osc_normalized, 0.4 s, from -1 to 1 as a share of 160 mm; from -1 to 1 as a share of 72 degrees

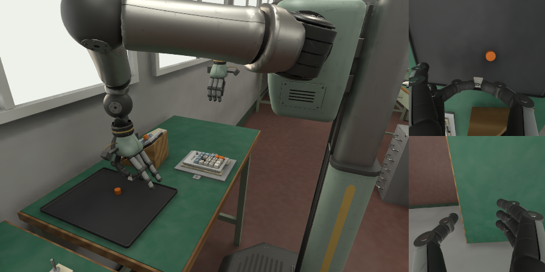R 415 -333 172, -1 0 -100, 1 100 0, 72, tips 0 -45 145, 23 44 147, 0 44 147, -23 44 147. L 491 244 40, -8 1 -100, 100 -2 -8, 9, tips 0 16 129, 23 -89 139, 0 -11 131, -23 -85 142. Base. Camera 51 759 479, 33 -85 -41, -93 -38 3

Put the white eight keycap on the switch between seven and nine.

[0.000, 0.000, 0.000, 0.000, 0.000, 0.000, -0.14, 0.000, 0.000, 0.000, 0.000, 0.000, 0.000, 0.000, 0.000, 0.000, 0.000, 0.000, 0.000, -0.300, -0.184, 0.122, -0.001, 0.000, -0.539, 1.00, 0.000, 0.000, 0.000, 0.000, 0.038, 0.022, 0.000, 0.000, 0.000, 0.000, 0.000, 0.000, 0.000, 0.000, 0.000]
